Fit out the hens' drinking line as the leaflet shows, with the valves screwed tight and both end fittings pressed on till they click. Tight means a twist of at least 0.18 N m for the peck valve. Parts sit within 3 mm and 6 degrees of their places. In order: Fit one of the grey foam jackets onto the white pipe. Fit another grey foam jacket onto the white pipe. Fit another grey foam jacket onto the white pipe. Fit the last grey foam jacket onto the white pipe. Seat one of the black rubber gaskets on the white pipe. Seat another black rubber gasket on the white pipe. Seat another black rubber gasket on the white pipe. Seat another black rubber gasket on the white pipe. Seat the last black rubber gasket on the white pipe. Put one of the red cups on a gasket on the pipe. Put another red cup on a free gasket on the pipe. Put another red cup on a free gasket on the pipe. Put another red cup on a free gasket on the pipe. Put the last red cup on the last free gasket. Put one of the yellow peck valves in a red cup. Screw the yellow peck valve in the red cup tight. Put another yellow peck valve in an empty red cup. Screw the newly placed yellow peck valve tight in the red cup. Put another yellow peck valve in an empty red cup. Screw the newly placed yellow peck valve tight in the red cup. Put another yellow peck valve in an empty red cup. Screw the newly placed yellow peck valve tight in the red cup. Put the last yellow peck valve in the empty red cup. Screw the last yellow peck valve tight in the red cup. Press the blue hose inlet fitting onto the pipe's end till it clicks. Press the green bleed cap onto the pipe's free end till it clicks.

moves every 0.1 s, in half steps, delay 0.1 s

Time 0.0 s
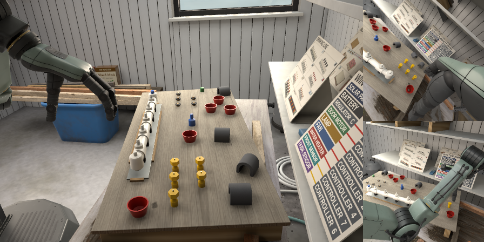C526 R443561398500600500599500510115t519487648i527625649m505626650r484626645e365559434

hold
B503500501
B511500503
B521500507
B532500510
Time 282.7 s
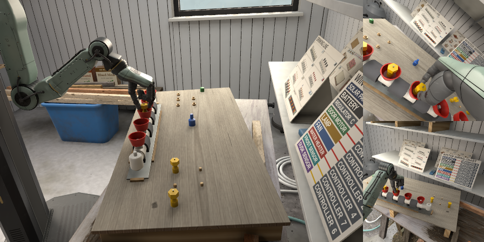C526 R462602503500600500600500502010t517534649i523573651m508554584r486550574e355583499

Rt503497500i499503500
Rt502496499i500504499
Rt497498500i503503500
Rt490501500i509500500
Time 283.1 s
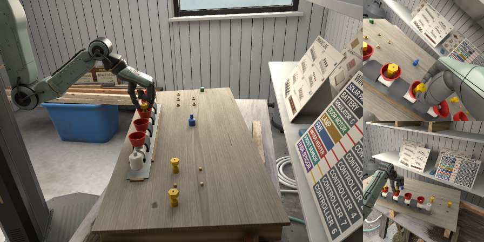C526 R462602503500600500600500502016t520531649i522577650m508554584r486550574e355583499

Rt485506500i514495500
Rt486508500i513492500
Rt493508500i506492500
Rt501509500i499492499
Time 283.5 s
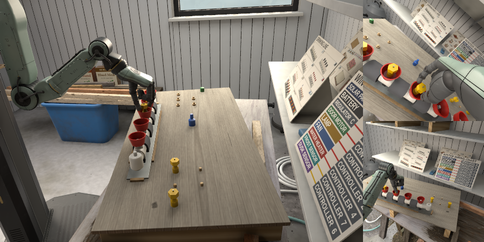C526 R462602503500600500600500502007t503536649i538571651m508554584r486550574e355583499

Rt507510499i495491498
Rt508509499i495491498
Rt508505499i496494498
Rt508504500i495495498
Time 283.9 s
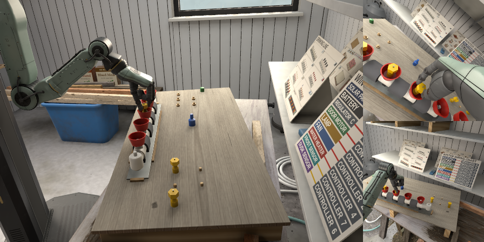C526 R462602503500600500600500502000t505542649i536567651m508554584r486550574e355583499

Rt509504499i494495497
Rt510504499i494495497
Rt511505498i494495497
Rt512506498i494494497
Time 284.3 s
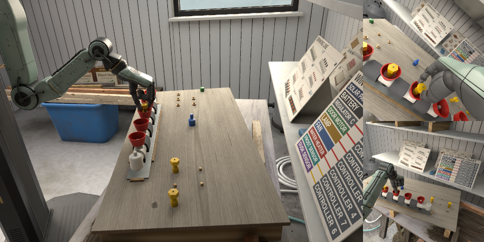C526 R462602503500600500600500502006t509537649i530571651m508554584r486550574e355583499

Rt511507498i494493498
Rt510508498i495492498
hold
Rt503499499i498502499
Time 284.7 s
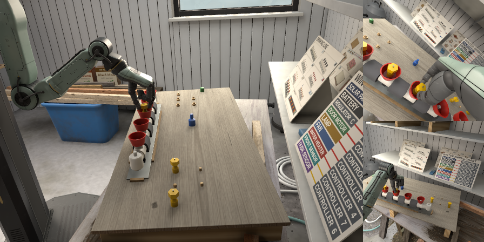C526 R462602503500600500600500502011t518534649i522573651m508554584r486550574e354583499

Rt502496499i500505499
Rt500497500i502504500
R500500500t493499500i507502500
Rt487504500i513497500
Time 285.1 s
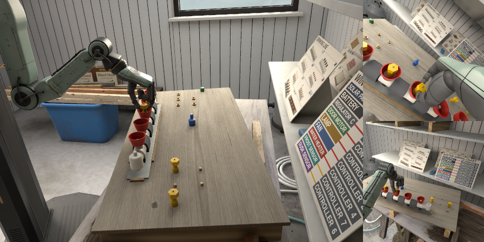C526 R462602503500600500600500502016t519530649i523578650m508554584r486550574e355583499

Rt485508500i514493500
Rt490509500i509492500
Rt498508500i502492499
Rt505509499i496491498
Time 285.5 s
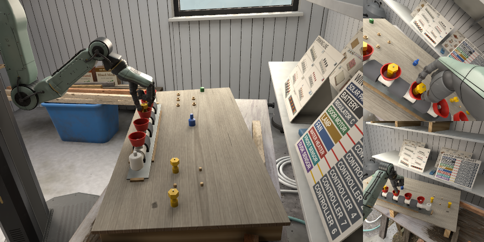C526 R462602503500600500600500502005t503538649i538570650m508554584r486550574e355583499

Rt508509499i494491498
Rt508505500i495494499
hold
Rt508504499i495495497
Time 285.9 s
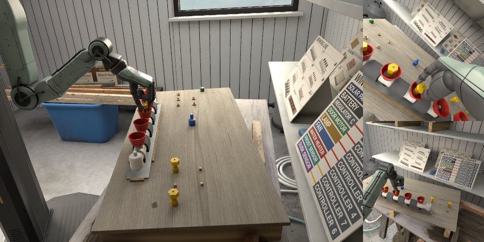C526 R462602503500600500600500502001t506541649i535568651m508554584r486550574e354583499

Rt509504499i494495497
Rt511505498i494495497
Rt512506498i494495497
Rt512507498i494494498
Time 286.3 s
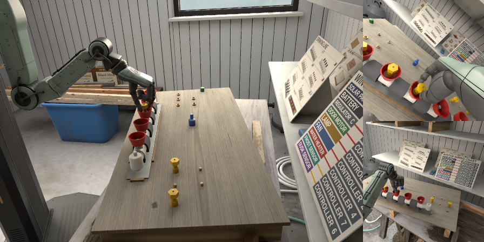C526 R462602503500600500600500502007t511537649i529571650m508554584r486550574e355583499

Rt510508498i494493498
Rt509509498
Rt504500500i498501500
Rt502497500i499504500
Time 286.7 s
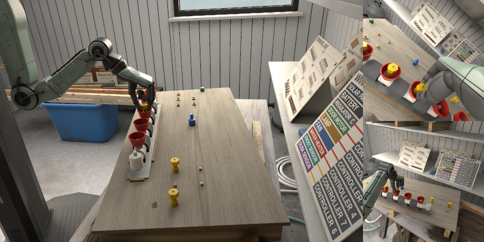C526 R462602503500600500600500502011t518534649i521574651m508554584r486550574e354583499

Rt501497499i500504499
Rt496498499i504502499
Rt489502500i511499500
Rt485506500i514495500
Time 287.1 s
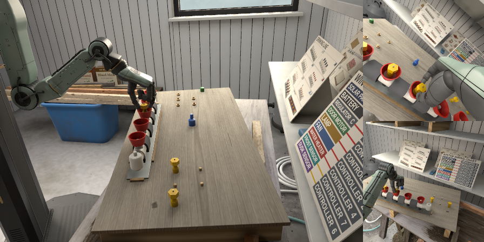C526 R462602503500600500600500502016t517531648i524577650m508554584r486550574e354583499

Rt487508500i512492500
Rt495508500i505492500
Rt502509500i498492499
Rt507510499i494491498
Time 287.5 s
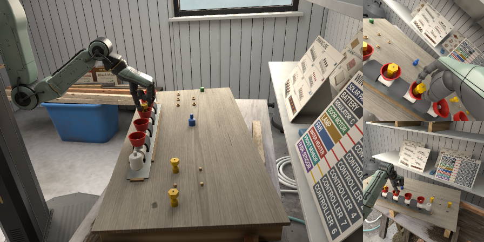C526 R462602503500600500600500502003t503539649i538569650m508554584r486550574e355583499

Rt508506499
Rt508505499
Rt509504500i496494498
Rt509504499i495495497
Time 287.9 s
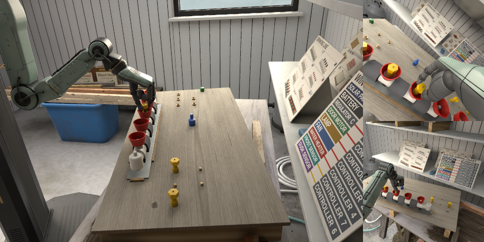C526 R462602503500600500600500502001t506541649i535568650m508554584r486550574e354583499

Rt510504499i493495498
Rt511505498i493495497
Rt511506498i493494497
Rt511508498i494493497
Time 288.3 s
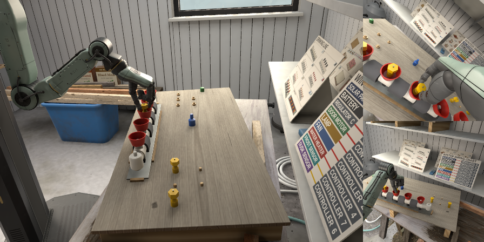C526 R462602503500600500600500502008t512536649i527572651m508554584r486550574e354583499

Rt510509498
Rt505500500i497501500
Rt503498499i499503500
Rt502497499i500504500
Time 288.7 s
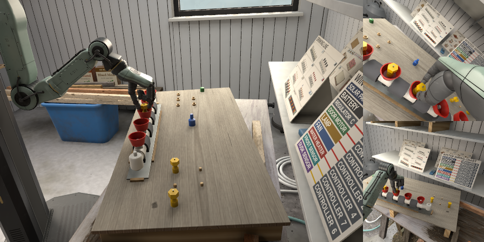C526 R462602503500600500600500502012t519533649i521575650m508554584r486550574e354583499

Rt499498500i503503500
Rt491500500i508501500
Rt486504500i513496500
Rt485508500i513492500
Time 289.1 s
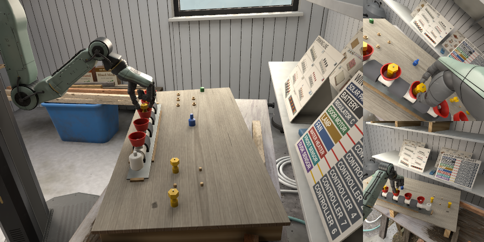C526 R462602503500600500600500502015t514531649i527577650m508554584r486550574e355583499

Rt492508500i508492500
Rt500509500i501492499
Rt506509499i496491498
Rt507509499i494491497
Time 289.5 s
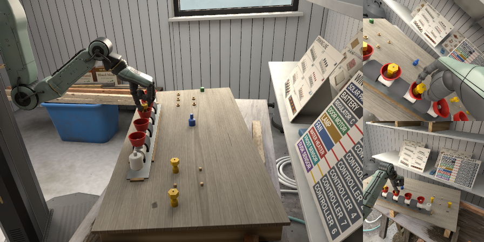C526 R462602503500600500600500502001t504541649i537567650m508554584r486550574e355583499

Rt508505500i495494498
Ri495495498
Rt509504499i495495498
Rt510504499i494495498
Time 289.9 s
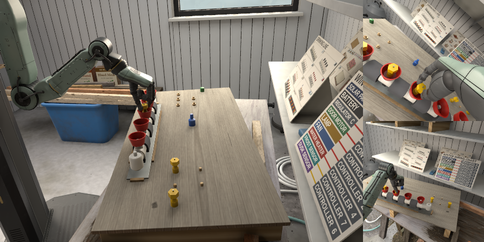C526 R462602503500600500600500502002t506540649i534569651m508554584r486550574e354583499

Rt511505498i494495497
Rt511506498i494494497
Rt511507498i494493497
Rt510508498i495493498
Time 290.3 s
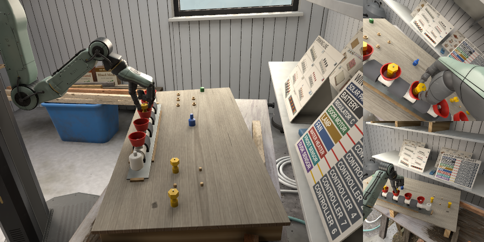C526 R462602503500600500600500502009t513535649i526572651m508554584r486550574e354583499

Rt509509498
Rt504499500i498502500
Rt502496499i499504499
Rt500497499i500504499
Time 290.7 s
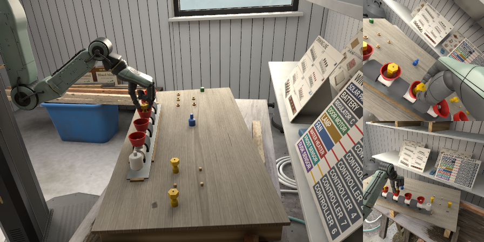C526 R462602503500600500600500502013t519533649i521575651m508554584r486550574e354583499

Rt494499500i506502500
Rt488503500i512498500
Rt485507500i515494500
Rt489509500i511492500
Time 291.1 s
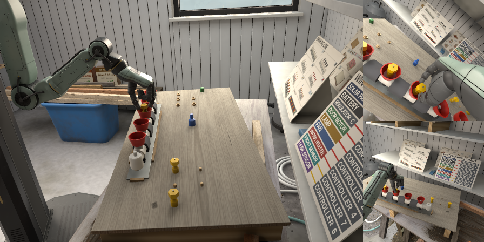C526 R462602503500600500600500502014t510532649i531576650m508554584r486550574e355583499

Rt496508500i503492500
Rt504509500i497491499
Rt507509499i494490498
Rt508505500i495494498
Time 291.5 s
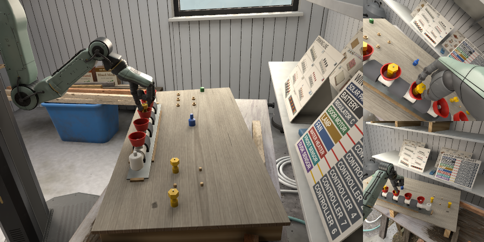C526 R462602503500600500600500502000t505541649i537567650m508554584r486550574e355583499

hold
Rt509504499i495495497
R500502500t509504499i494495498
Rt510504498i493495497
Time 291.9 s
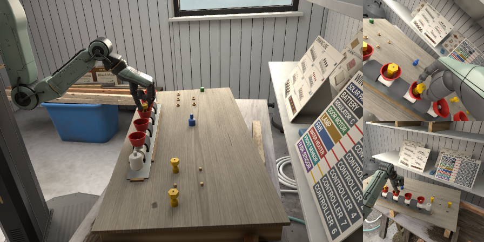C526 R462602503500600500600500502003t507539649i533569650m508554584r486550574e355583499

Rt511505498i493495497
Rt511507498i494494497
Rt511508498i495493498
Rt510509498i497492498
